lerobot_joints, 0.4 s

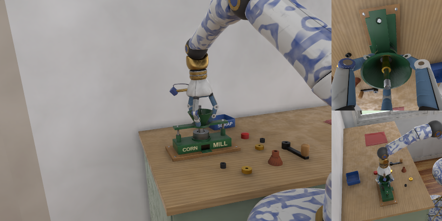R joints -18 42 -15 73 8 64 41, 623 88 115, 4 -4 -100, 80 -59 5, 47, tips 0 -35 146, 26 16 146, -24 15 146. Torso joints 578. Base. Camera -213 364 369, 96 -17 -23, -19 -98 -8
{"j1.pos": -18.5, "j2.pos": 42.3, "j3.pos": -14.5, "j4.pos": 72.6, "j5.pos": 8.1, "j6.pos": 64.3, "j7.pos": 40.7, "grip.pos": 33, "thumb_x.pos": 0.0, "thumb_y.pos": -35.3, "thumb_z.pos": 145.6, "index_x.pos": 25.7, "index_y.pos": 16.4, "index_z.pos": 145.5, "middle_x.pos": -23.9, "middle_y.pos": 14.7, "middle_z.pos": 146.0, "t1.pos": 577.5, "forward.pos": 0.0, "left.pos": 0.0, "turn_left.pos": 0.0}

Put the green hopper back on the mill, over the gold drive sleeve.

{"j1.pos": -18.5, "j2.pos": 43.0, "j3.pos": -14.5, "j4.pos": 72.2, "j5.pos": 8.2, "j6.pos": 64.5, "j7.pos": 41.2, "grip.pos": 22, "thumb_x.pos": 0.0, "thumb_y.pos": -31.7, "thumb_z.pos": 144.4, "index_x.pos": 16.1, "index_y.pos": 12.1, "index_z.pos": 142.7, "middle_x.pos": -13.1, "middle_y.pos": 10.5, "middle_z.pos": 142.0, "t1.pos": 577.6, "forward.pos": 0.0, "left.pos": 0.0, "turn_left.pos": 0.0}
